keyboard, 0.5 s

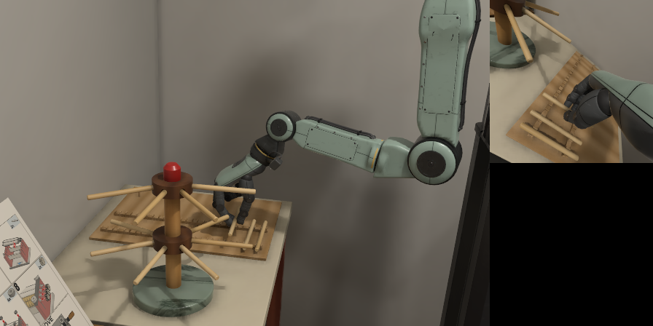R -1 648 1289, 8 100 -2, -99 8 14, 4, tips 20 45 148, 30 69 150, 8 69 150, -13 51 68. Camera 712, 1 36 93, 100 -3 0

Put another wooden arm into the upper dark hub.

> a70 r65 s19 k1 q18 j2 x4
